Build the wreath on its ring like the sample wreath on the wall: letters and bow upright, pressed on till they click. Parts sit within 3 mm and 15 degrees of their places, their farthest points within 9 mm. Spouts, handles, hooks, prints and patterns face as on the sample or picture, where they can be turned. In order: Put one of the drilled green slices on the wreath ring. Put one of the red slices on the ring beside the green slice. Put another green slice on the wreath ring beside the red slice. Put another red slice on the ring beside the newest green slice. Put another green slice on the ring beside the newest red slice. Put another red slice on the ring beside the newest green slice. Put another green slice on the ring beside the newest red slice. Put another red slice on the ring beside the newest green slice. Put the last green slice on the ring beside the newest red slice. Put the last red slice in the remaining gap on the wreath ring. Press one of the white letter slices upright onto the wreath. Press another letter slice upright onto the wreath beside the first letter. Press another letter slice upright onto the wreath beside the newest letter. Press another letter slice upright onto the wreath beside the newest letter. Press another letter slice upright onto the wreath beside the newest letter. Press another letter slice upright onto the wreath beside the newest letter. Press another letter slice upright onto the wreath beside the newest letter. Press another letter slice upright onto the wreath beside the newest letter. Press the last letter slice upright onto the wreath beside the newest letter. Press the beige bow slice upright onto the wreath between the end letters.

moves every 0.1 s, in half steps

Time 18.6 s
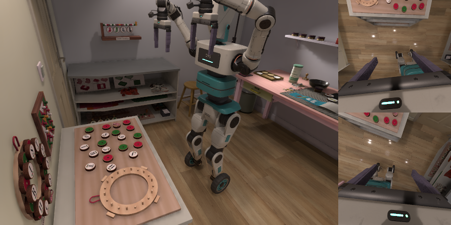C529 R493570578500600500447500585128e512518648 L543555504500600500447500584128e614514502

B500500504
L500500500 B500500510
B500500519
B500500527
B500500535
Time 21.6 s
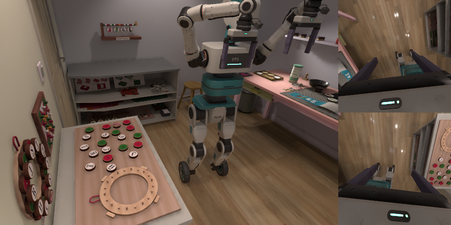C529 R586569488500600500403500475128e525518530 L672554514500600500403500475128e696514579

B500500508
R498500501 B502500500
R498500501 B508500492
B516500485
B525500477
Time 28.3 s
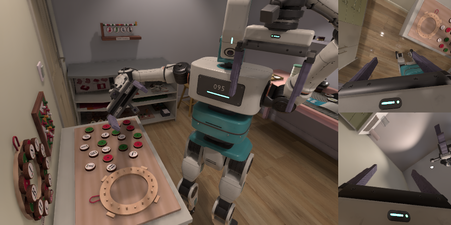C529 R471572376530478407553423535128e446594511 L559554362500600500419500558128e625514386

R396598522544534437500
R407610532545534438500
R420618542544534441500
R435622551543532444500
R447622558544534446500
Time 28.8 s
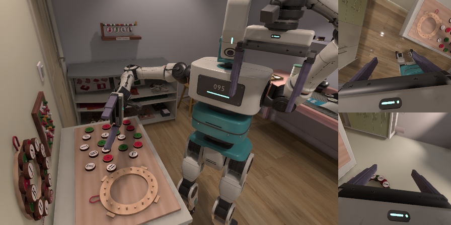C529 R448603387495513401504401487128e451594528 L559554362500600500419500558128e625514386

R457620565545534447500
R464616571543536450500e513474529
R468610576542538453500e511478524
R471602578541540454500e508482514
R471590578538542457500e505486511
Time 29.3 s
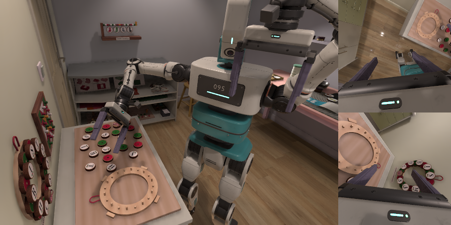C529 R439632407478556420450423460128e455586535 L559554362500600500419500558128e625514386

R475582581536544458500e503492503
R478572584534546459500e504498505
R483562584531546462500e503502501
R489554584530546465500e502502504
R495544583529544467500e502504504
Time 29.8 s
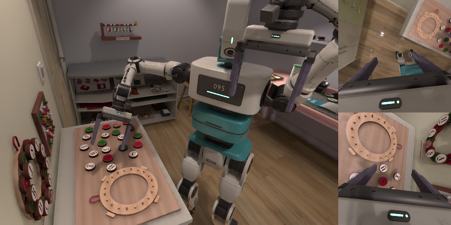C529 R435649427476582448415456470128e455584537 L559554362500600500419500558128e625514386

R502538582528542470500e502508505
R509530579527540473500e502508505
R514524575526536475500e502504504
R515516568523532479500e502500504
R517512563522528480500e502498504
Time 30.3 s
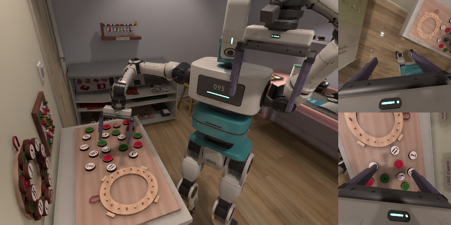C529 R438657449487597479401486499128e456586538 L559554362500600500419500558128e625514386

R517508558521524482500e501496502
R516504552520522485500e500496500
R515500544517520488500e499492503
R514500537513516490500e501492502
R514500531511512491500e500494500
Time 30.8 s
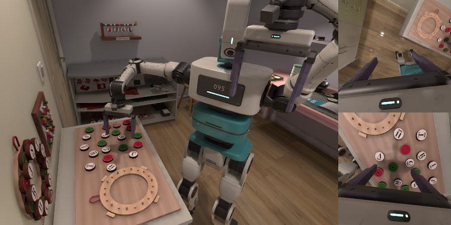C529 R442658462497600495401498517128e457587539 L559554362500600500419500558128e625514386

R510498522510510493500e499496498
R506498515507506497500e497496499
R503498507504504498500
R502502505
hold
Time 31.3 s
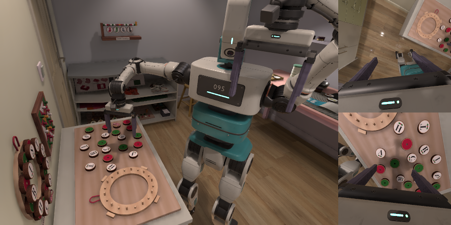C529 R443657465500600500402500521128e456586539 L559554362500600500419500558128e625514386

R500500500
hold
R500500500500500500460
R500506500500500500460
R500512500500500500460
R500522500
R500532500500498500460
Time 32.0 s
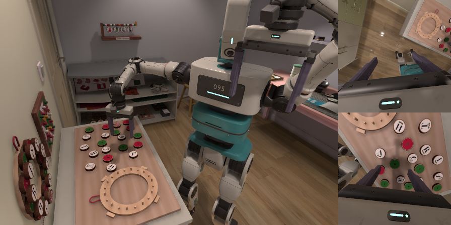C529 R443661465500600500402500521089e456585538 L559554362500600500419500558128e625514386

R500536500500498500462
R500536500
R500534500
R500532500
R500528500
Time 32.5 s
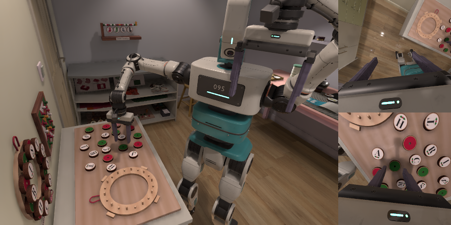C529 R443670465500600500402500520061e454580536 L559554362500600500419500558128e625514386

R501522497
R499516498
R500510500
R500506500
hold
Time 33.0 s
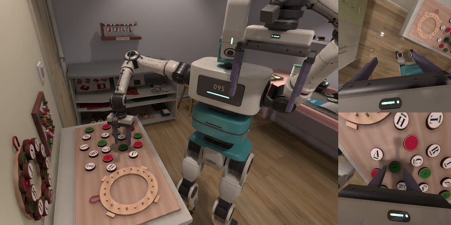C529 R443674465500600500402500520061e453576533 L559554362500600500419500558128e625514386

hold
hold
R498526501
R497548499
R500540500
R499520498
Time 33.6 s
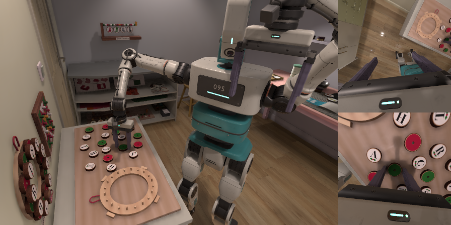C529 R443681465500600500402500520061e450572527 L559555362500600500419500558128e625514386

hold
hold
hold
R500500500500500500471
hold
hold
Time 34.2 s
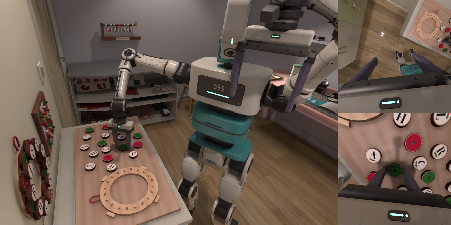C529 R443682465500600500402500520060e450571526 L559554362500600500419500558128e625514386

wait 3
R500500500500500500490
R500500500500500500490
R500498500500500500490
R500482500
R500464500
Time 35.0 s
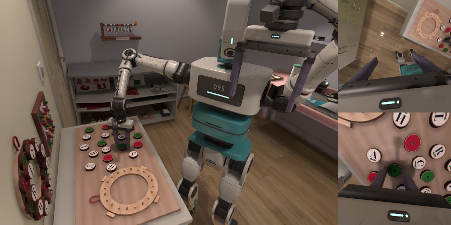C529 R443679464500600500402500520052e451572527 L559555362500600500419500558128e625514386

R501448502
R501440502
R501450502
R501464502
R501482502
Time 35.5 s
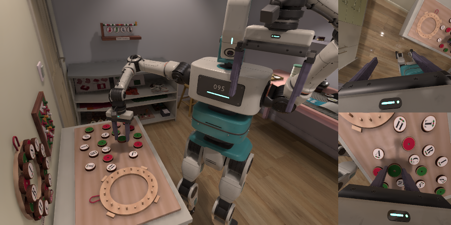C529 R443666465500600500402500520052e455582537 L559555362500600500419500558128e625514386

R500494500
hold
hold
hold
R500500500
hold
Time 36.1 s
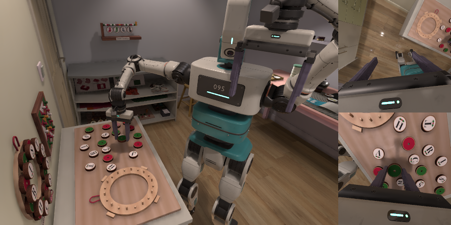C529 R443666465500600500402500520052e455582537 L559554362500600500419500558128e625514386

R502500499500502500500
R504502498500504500500
R505504498500504500500
R505502498500504500500e498482495
R504502500500504500500e500486496
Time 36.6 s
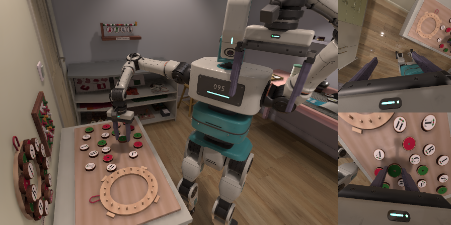C529 R444667464500600500403500524052e455579536 L559554362500600500419500558128e625514386

R502502504
R499502503500502500500e508530512
R500502500e506542508 Le498502501
R503500497e505546502
R505500491e501528497
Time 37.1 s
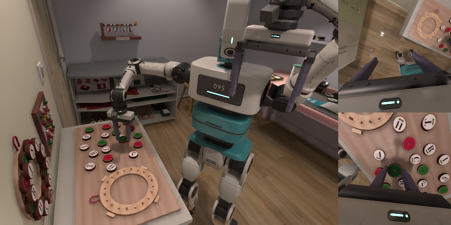C529 R445667464500600500403500525052e456587537 L559554362500600500419500558128e625513386

R508504494500502500500e499512498
R511504491500506500500e502532499
R520506485500506500500e503552492
R524508476500506500500e498542486
R525508473e494532476
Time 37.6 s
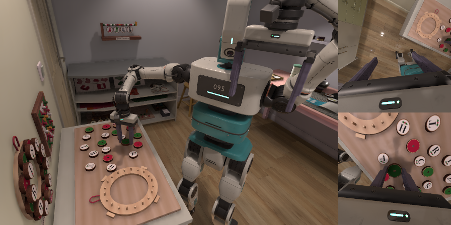C529 R449669460500600500404500529052e456596535 L559554362500600500419500558128e625514386

R524504470500502500500e491524475
R527504468e490520472
R528502465e488516468
R527498466e486508469
R526496464499498498500e485502465
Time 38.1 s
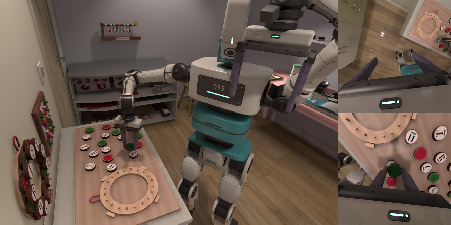C529 R457669451500600500405500530052e453601527 L559555362500600500419500558128e625514386

R526496464499496498500e484498463
R524494465500494500500e485498461
R522492466500494500500e484490463
R517490470500494500500e485484465
R516488471499494498500e486482469
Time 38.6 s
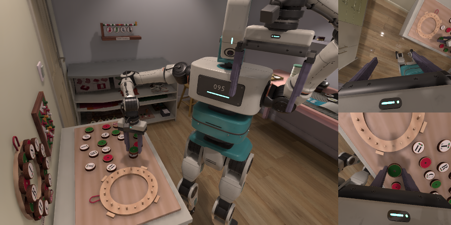C529 R462667442500600500403500524052e448599516 L559555362500600500419500558128e625514386

R513488475499494498500e489482470
R510488478498494501500e490480478
R507488482498494501500e492478477
R504486485500496500500e492476482
R501488488500496500500e493472484
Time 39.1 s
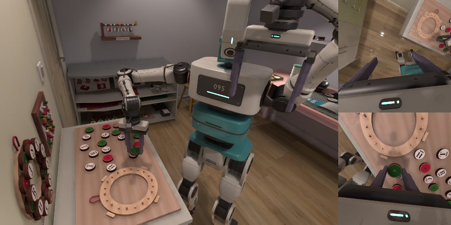C529 R465664437500600500402500520052e446593510 L559554362500600500419500558128e625514386

R500490489e494476487
R499488492500498500500e496480491
R498490495e497480493
R498492495500498500500e498486495
R497494497e498488496
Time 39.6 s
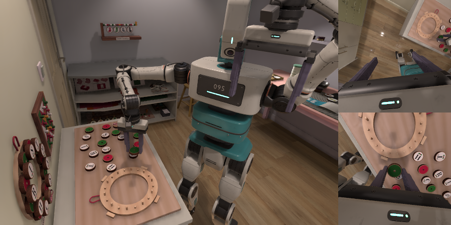C529 R464661435500600500402500518052e444588507 L559555362500600500419500558128e625514386

R497496499e499492498
R497496499e499494503
hold
hold
hold
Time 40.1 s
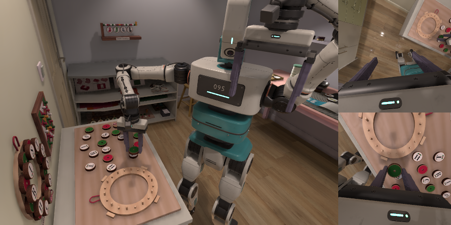C529 R464660434500600500402500518052e444587507 L559555362500600500419500558128e625514386

R510502487
R520506471
R532508453502498499500
R539510441
R548512431
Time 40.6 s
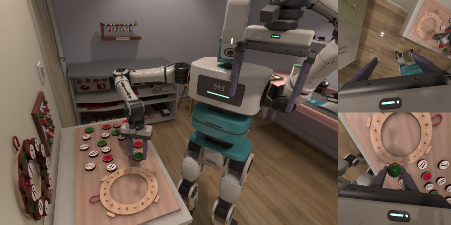C529 R471662423500600501401500517052e444589495 L559555362500600500419500558128e625514386

R552514424
R553516422e515512410
R552518424e519508415
R547518433
R538518444
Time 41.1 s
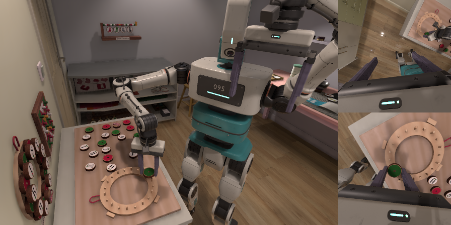C529 R485667404500600501401500517052e448592470 L559555362500600500419500558128e625514386

R529520457497500499500
R520522471
R512520484
R505518491
R503516497
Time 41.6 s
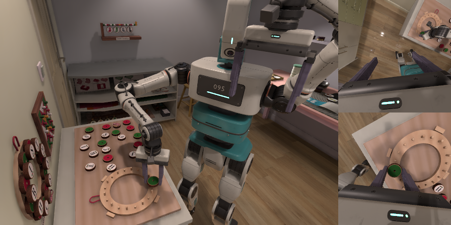C529 R489673398501600500401501517052e452596463 L559554362500600500419500558128e625514386

R500510500
R500504500
hold
hold
R497510499
R497520499
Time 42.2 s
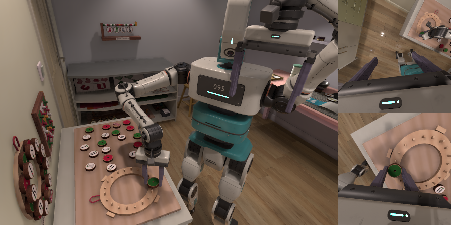C529 R489674398500600500401500517052e452597463 L559554362500600500419500558128e625514386

R500518500
R500512500
R498510501
R498512501
R499518503
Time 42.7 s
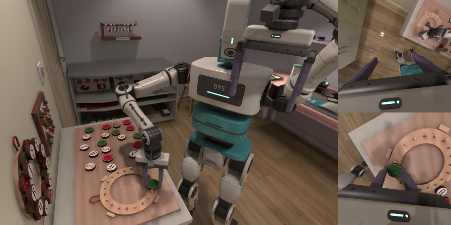C529 R489677398501600500401501517052e453598463 L559554362500600500419500558128e625514386

R499524503
R498528505
R499520503
R499518503
hold
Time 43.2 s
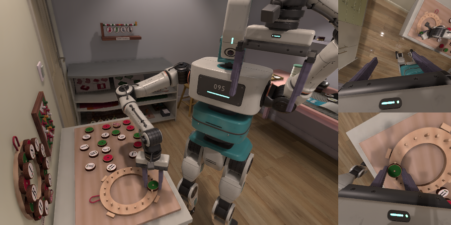C529 R489679398500600500401500517052e453600463 L559554362500600500419500558128e625514386

hold
R499510503
R500504500502500499510
R500502500502500499509
hold
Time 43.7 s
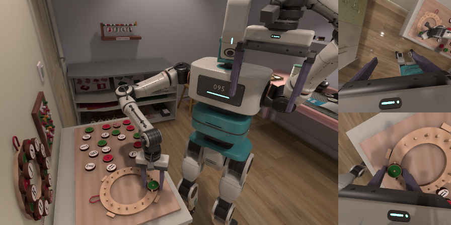C529 R489679398501600500401501517062e453600463 L559555362500600500419500558128e625514386

hold
R500496500
R500482500
R496464502
R485454511501504502500e487472515
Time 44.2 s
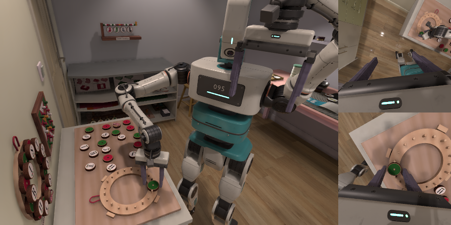C529 R488674398501600500401500517061e452598463 L559554362500600500419500558128e625514386

R469454523501510502500e480466529
R449466538500512500500
R432480550500512500500
R421490559500514500500
R417496563502514499500
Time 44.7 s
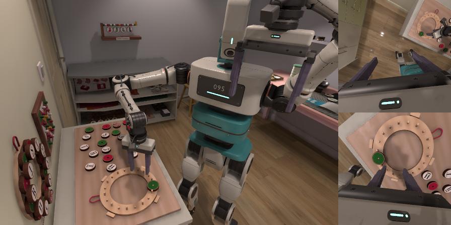C529 R471667411500600500404500529061e446592478 L559554362500600500419500558128e625514386

R413500565502512499500
R412500563500514500500
R413500565500514500500e495484579
R413502565501514502500
R412502563501514502500
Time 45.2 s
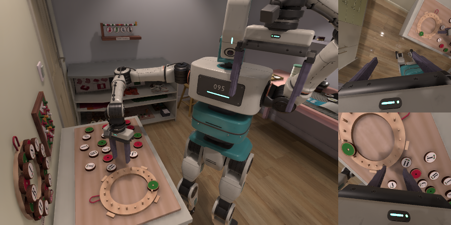C529 R447667428500600500409500541061e444589501 L559554362500600500419500558128e625514386

R417504563502514499500
R425508557502514499500
R434514549501512502500
R450518535501510502500
R465520524501510502500
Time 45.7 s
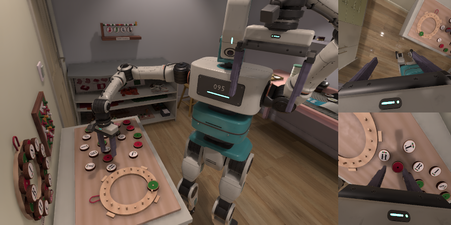C529 R430671441501600501414500551061e446588512 L559554362500600500419500558128e625514386

R480524513
R490524507
R497520503
R500514500
hold
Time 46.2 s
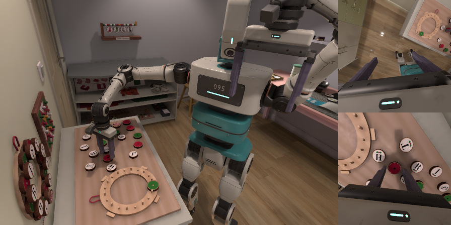C529 R428676443500600501415500552061e446590513 L559554362500600500419500558128e625514386

R500502500
hold
hold
R500518500
R500534500
R502530499
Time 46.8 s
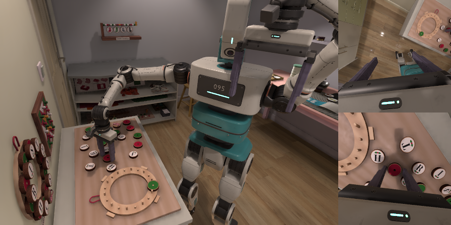C529 R428680443500600501415500552061e446591512 L559555362500600500419500558128e625514386

R500516500
R500506500
hold
hold
R500500500500502500471
hold
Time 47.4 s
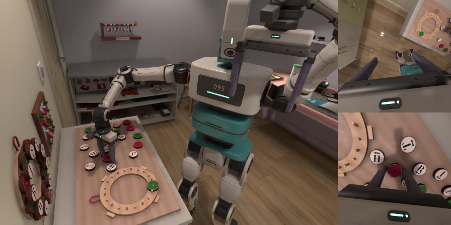C529 R428682443500600501415500553061e446592512 L559554362500600500419500558128e625514386

hold
R500502500
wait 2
R500502500500500500490
R500502500500500500490
R500498500500500500490e499490503
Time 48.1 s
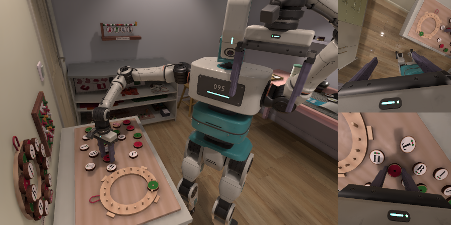C529 R428682443500600501415500553053e446592512 L559554362500600500419500558128e625514386

R500482500
R501464497
R512448488
R525440473
R540454456
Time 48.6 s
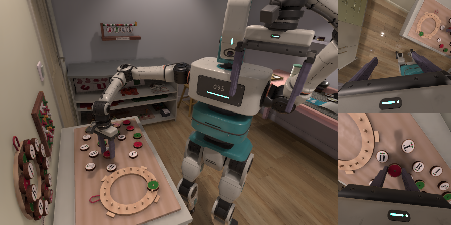C529 R430671440500600500415500553053e445588512 L559554362500600500419500558128e625514386

R555474441
R564488432
R569494428
R572498425497500499500e498506431
R572500425e502506425
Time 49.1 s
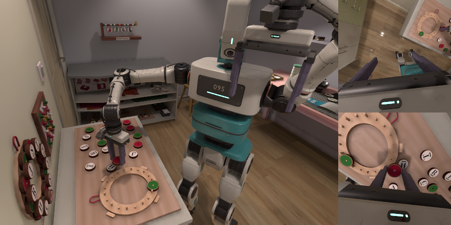C529 R448667422500600500415500553053e444590496 L559554362500600500419500558128e625514386

R570500425e505506423
R570500425
R570500425
R570500425
R570502425
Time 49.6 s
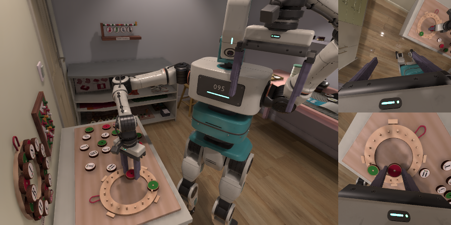C529 R467667401500600500415500553053e447592473 L559554362500600500419500558128e625514386

R571504427e533502416
R563506435e535504425
R552508444e532506440
R539512459
R528516470
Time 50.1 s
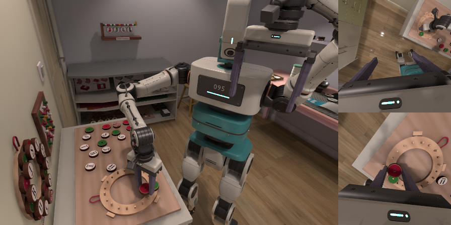C529 R482669385500600500415500553053e456594455 L559555362500600500419500558128e625514386

R516518482
R508518492
R503514497
R500510500
hold
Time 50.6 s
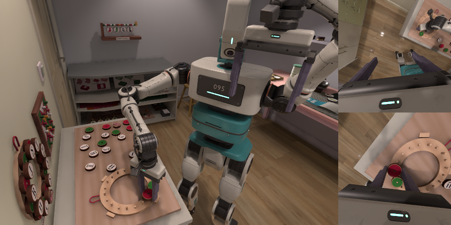C529 R485673382500600500415500553053e458596452 L559554362500600500419500558128e625514386

hold
hold
R500510500
R500520500
R500518500
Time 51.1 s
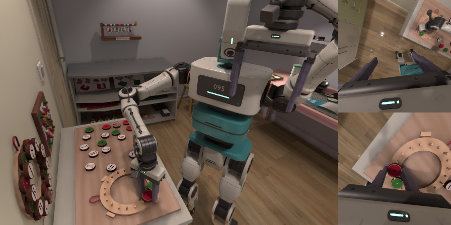C529 R485676382500600500415500553053e459598452 L559555362500600500419500558128e625514386

R498512501
R498510501
R499512503
R499516503
R499518503
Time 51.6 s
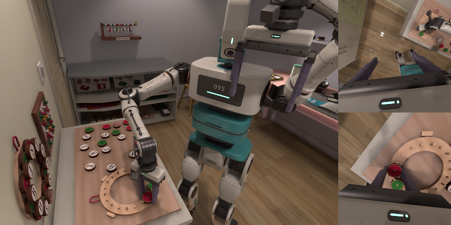C529 R485678382500600499415501553053e459599452 L559555362500600500419500558128e625514386

R499518503
R500518504
R500520504
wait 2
R499512503
R500504500502500499510
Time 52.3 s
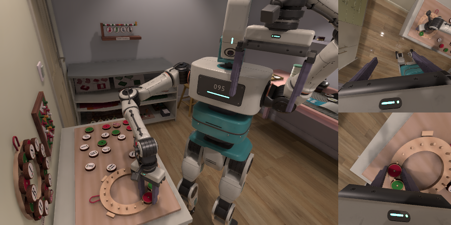C529 R485679382500600499415500553053e459599452 L559555362500600500419500558128e625514386

R500502500502500499508
hold
hold
hold
hold
R500496500
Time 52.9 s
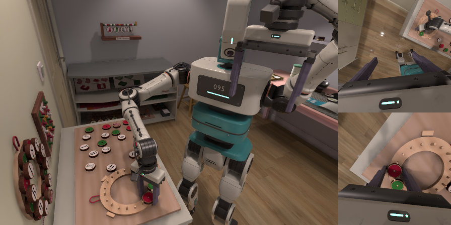C529 R485679382500600500415500553061e459599452 L559554362500600500419500558128e625514386

R500482500
R499464503
R489456514500498500500
R475456528500496500500
R462466547502494499500e466474548
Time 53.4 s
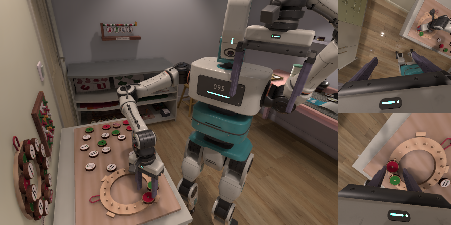C529 R482670385500600500415500552061e456595456 L559554362500600500419500558128e625514386

R451480561502494499500
R442492572500494500500
R438498578500494500500
R435500581503494501500
R435500581503494501500
